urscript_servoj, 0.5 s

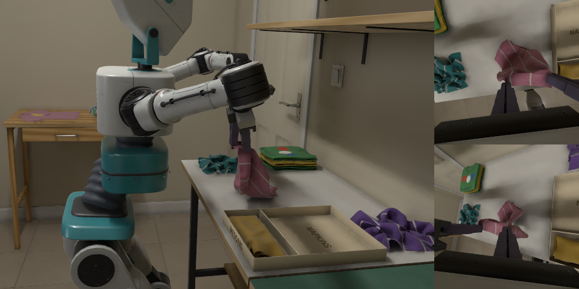R joints 119 51 -102 133 -82 55 -91, 377 -58 194, 27 47 -84, -1 -87 -49, 2. L joints 110 25 -90 109 110 -93 84, 370 61 185, 0 2 -100, -1 -100 -2, 2. Torso joints 304. Base. Camera -30 -1318 513, 23 94 -23, 97 -23 5
servoj([2.0749, 0.8894, -1.7773, 2.3300, -1.4399, 0.9686, -1.5841]) # right
rq_move(251) # right
servoj([1.9198, 0.4334, -1.5748, 1.9054, 1.9131, -1.6161, 1.4663]) # left
rq_move(251) # left
set_torso([0.304])
set_base([0.000, 0.000, 0.0000])

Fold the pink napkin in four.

servoj([1.9660, 0.8417, -1.8947, 2.3994, -1.7171, 0.8566, -1.4233]) # right
rq_move(255) # right
servoj([1.8383, 0.4829, -1.6603, 2.0219, 1.7997, -1.5026, 1.5105]) # left
rq_move(255) # left
set_torso([0.303])
set_base([0.000, 0.000, -0.0003])
